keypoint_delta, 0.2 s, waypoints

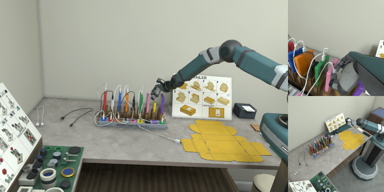R 94 549 1371, -52 85 0, -8 -4 100, 3, tips 18 33 107, 18 57 108, 7 45 63. Base. Camera 707, 4 37 93, 100 -10 0

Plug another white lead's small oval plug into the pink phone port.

R499500499499501505500501496t500503498i501495497m500500500 B500500500
